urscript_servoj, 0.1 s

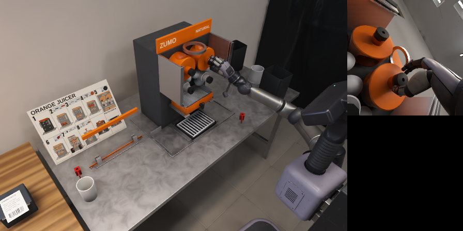R joints 76 36 123 86 129 -18 88, 688 -55 1127, 99 16 0, -7 43 90, 44, tips 13 11 104, 20 68 105, 6 67 105, -9 34 55. Torso joints 606. Base. Camera -126 694 1775, 62 -40 -68, -54 -84 0
servoj([1.3281, 0.6229, 2.1483, 1.4995, 2.2535, -0.3085, 1.5279])
rq_move(117)
set_thumb([0.013, 0.011, 0.104])
set_index([0.020, 0.068, 0.105])
set_middle([0.006, 0.067, 0.105])
set_ring([-0.009, 0.034, 0.055])
set_torso([0.606])
set_base([0.000, 0.000, 0.0000])

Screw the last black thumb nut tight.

servoj([1.5591, 0.7211, 1.9425, 1.4264, 2.1800, 0.0504, 1.3699])
rq_move(118)
set_middle([0.005, 0.067, 0.105])
set_base([0.000, 0.000, -0.0001])
